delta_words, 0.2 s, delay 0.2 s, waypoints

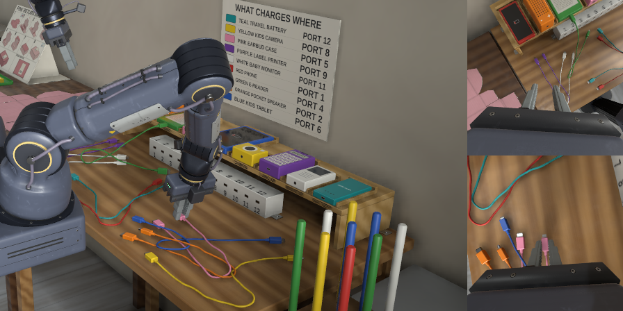R -89 669 1360, -21 93 31, 83 0 56, 13. L -457 434 1844, 34 94 3, 9 0 -100, 30. Base. Camera 696, 2 35 94, 100 -5 0

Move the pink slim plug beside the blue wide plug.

R right 70 up 30 near 10 cw 24 close 12 L left 1 B500500500
